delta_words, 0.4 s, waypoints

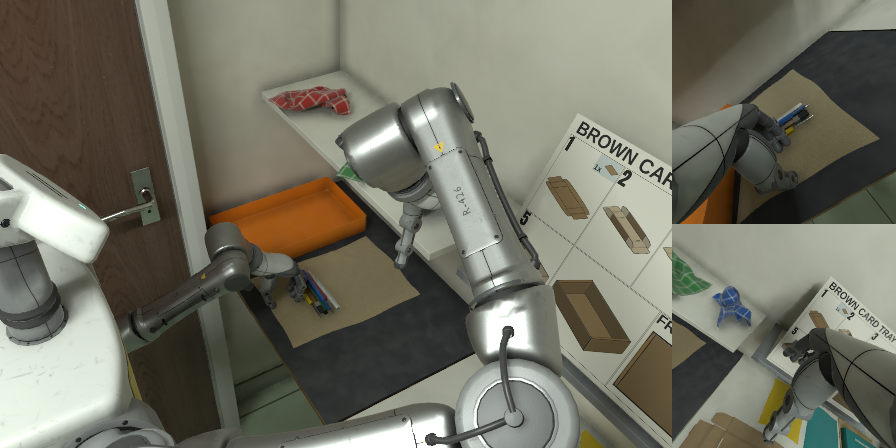R 134 610 697, 0 100 0, 86 0 51, 104, tips 9 -10 133, 25 112 135, 7 113 135, -11 113 131. L -125 1084 1042, 2 100 1, -87 2 -49, 39, tips 14 -23 134, 25 -80 136, 7 -77 136, -11 -78 131. Base. Camera 1108, 0 64 77, 100 1 0

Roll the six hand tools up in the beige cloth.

R right 0 L down 7 close 1t500500500i500503500m500501499r500500500 B500500500
